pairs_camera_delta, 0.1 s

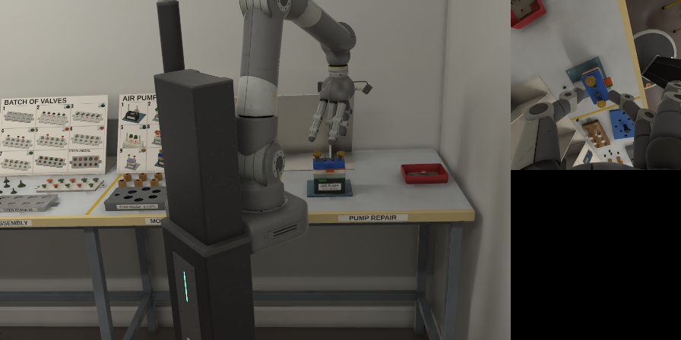R 255 -117 1832, 5 94 33, -51 31 -80, 41, tips 0 -33 176, 30 121 161, 0 32 178, -30 125 157. Base. Camera 1521, -5 -94 -33

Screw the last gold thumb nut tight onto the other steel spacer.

position x=-14 y=-30 z=-28 rotation rx=-0.3 ry=+0.0 rz=+0.2 grip=+41 thumb thumb_x=+0 thumb_y=-24 thumb_z=+0 index index_x=+0 index_y=+4 index_z=-3 middle middle_x=+0 middle_y=+23 middle_z=+0 ring ring_x=+0 ring_y=+1 ring_z=+0 | base forward=+0 left=+0 turn_left=+0.0
